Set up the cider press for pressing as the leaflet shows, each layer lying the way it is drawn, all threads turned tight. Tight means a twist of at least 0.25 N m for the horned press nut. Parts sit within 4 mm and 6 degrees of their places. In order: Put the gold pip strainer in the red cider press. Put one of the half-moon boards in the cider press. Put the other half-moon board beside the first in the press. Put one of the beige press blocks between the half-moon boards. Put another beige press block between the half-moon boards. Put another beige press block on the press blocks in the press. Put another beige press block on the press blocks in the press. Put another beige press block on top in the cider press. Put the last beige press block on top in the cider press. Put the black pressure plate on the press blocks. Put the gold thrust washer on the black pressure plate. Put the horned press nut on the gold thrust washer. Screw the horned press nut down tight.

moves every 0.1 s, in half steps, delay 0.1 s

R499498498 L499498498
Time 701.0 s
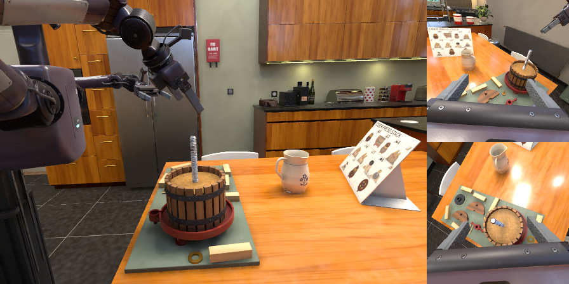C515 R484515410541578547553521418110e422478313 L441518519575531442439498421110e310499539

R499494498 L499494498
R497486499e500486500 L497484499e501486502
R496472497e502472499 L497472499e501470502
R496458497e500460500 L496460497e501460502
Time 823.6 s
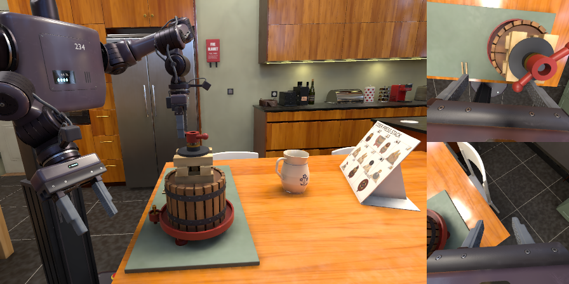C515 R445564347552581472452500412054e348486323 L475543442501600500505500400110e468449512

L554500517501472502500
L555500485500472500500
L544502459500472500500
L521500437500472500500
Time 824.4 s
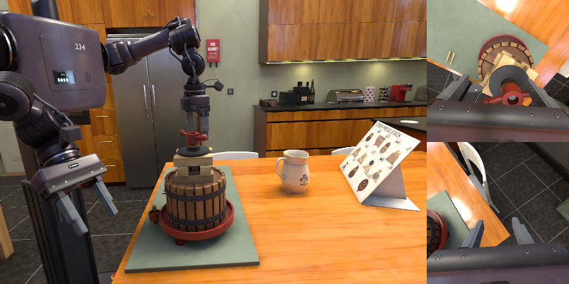C515 R445564346552581472452500412054e348486323 L485544431500600500547500412109e470451500

L413500484497474499500
L421500516498474501500e500500513
L435500540498474501500e495488525
L460500557500472500500e494488541
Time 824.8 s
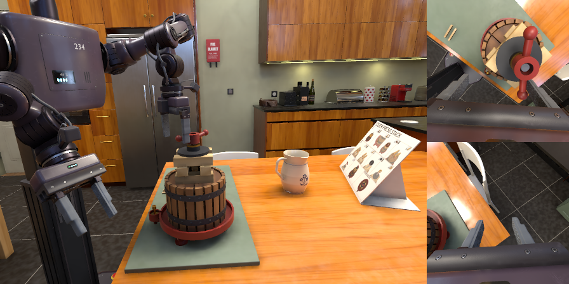C515 R445564346552581472452500412054e348486323 L468544427500600500564500423110e469450497

L484500565500472500500e497502551
L514500558501472502500e499508550
L540502542501472502500e499508537
L558502517500472500500e501508511
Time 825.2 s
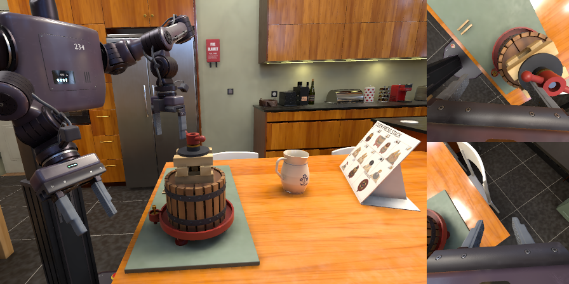C515 R444564346552581472452500412054e348486323 L465544438500600500579500439110e469449508

L564500489500472500500e505506484
L553500459500472500500
L539502437500472500500
L515500420500472500500
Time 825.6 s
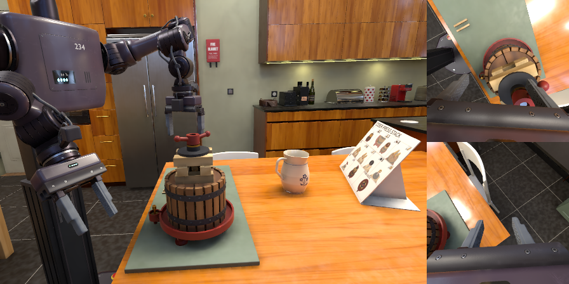C515 R445564347552581472452500412054e348486323 L477544436500600500590500457109e469450506

L491500417499474498500
L473500435499478498500e495504435
L473498462499484498493e493494456
L504498498499492498500e496494488
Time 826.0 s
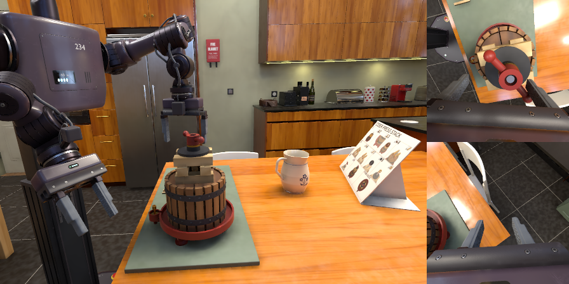C515 R445564346552581472452500412054e348486323 L477545419499600500597501476110e469452490

L536498526497498499493e500496513
L543500534e503500519
L532500526500500500500e503502510
L515500512500500500493
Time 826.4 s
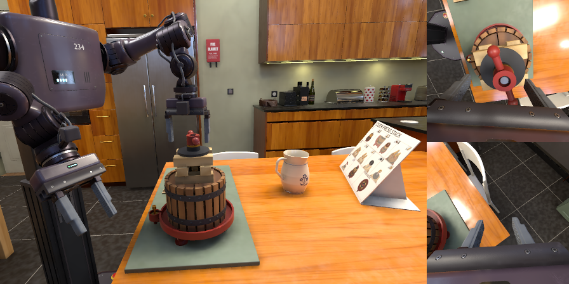C515 R445564347552581472452500412054e348486323 L482545422500600500598500480103e469451491

L502498504
L496498502500500500493
hold
L498498505500500500493
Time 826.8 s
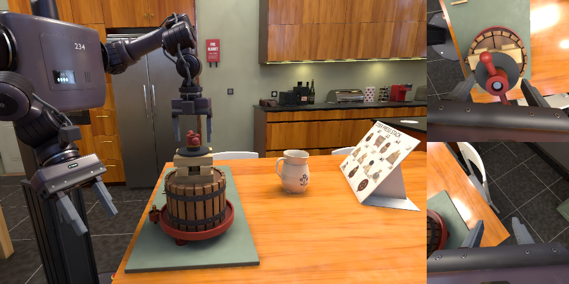C515 R445564346552581472452500412054e348486323 L484545423500600500598500480089e469451492

hold
L499500503500500500493
hold
L496498502500500500493
